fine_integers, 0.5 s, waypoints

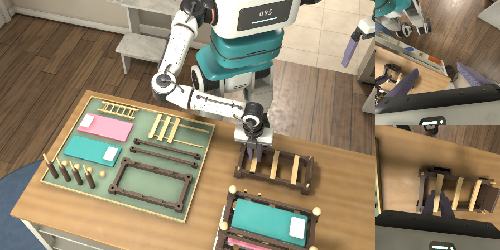R 492 -136 58, 6 16 -98, 56 81 17, 17. L 380 280 333, 0 0 -100, 0 100 0, 128. Base. Camera 1118 -606 1235, -57 19 -80, 31 95 0
49153,-13616,5752,9266,29769,2747,1695,38025,28003,33346,9,-31415,-1,12800,0,0,0

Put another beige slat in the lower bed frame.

49398,-13838,5096,9183,29605,2737,795,38025,28002,33347,9,-31415,-2,12800,10,-1,0
